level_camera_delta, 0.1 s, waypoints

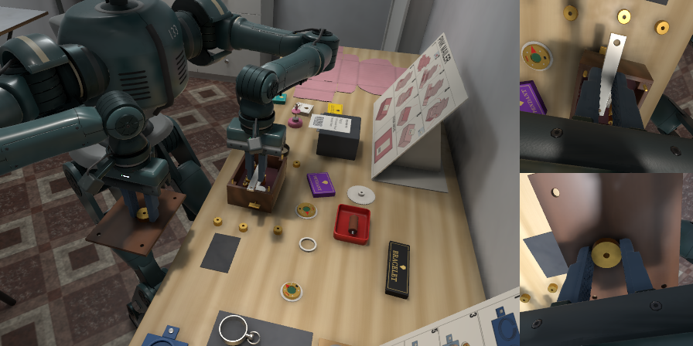R -210 513 506, 0 100 0, -96 0 28, 29. L 1 520 630, 0 100 -1, -97 0 26, 13. Base. Camera 646, 1 63 77, 100 -2 0

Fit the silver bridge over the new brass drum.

R500500500500500500471 L488503575500495501487 B500501500
